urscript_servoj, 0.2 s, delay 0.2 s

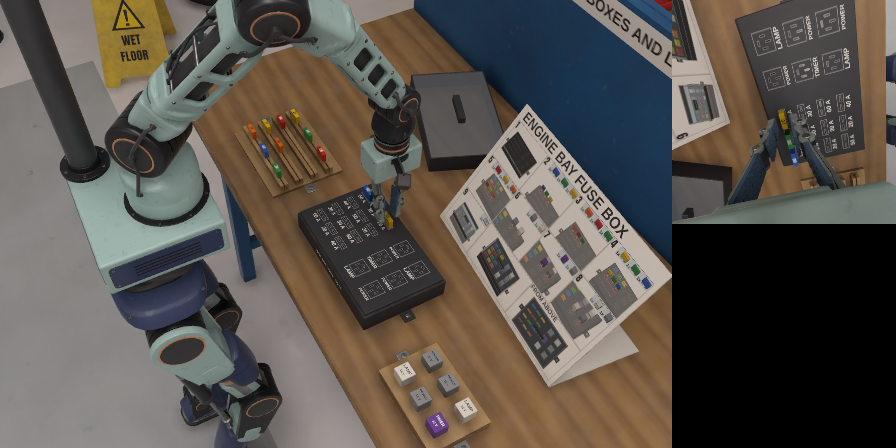R joints 46 34 35 122 -36 33 -76, 417 -117 92, 1 -1 -100, -100 -1 -1, 22. Torso joints 431. Base. Camera -72 -873 1156, 28 56 -78, 89 -45 -1
servoj([0.8075, 0.5948, 0.6053, 2.1380, -0.6285, 0.5791, -1.3234])
rq_move(214)
set_torso([0.431])
set_base([0.000, 0.000, 0.0000])

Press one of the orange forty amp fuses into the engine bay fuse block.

servoj([0.7229, 0.4855, 0.6607, 2.2433, -0.5671, 0.5705, -1.2102])
